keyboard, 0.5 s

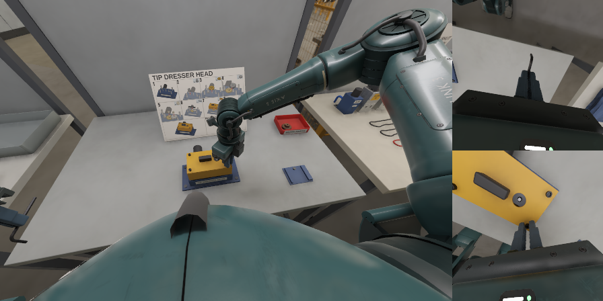R 8 436 310, 0 100 0, 59 0 81, 9. L -459 349 94, 0 100 0, -98 0 -18, 4. Base. Head -10 50. Camera 1398, 0 77 64, 100 0 0

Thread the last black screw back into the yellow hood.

R> s1 e64 x8 L> x3
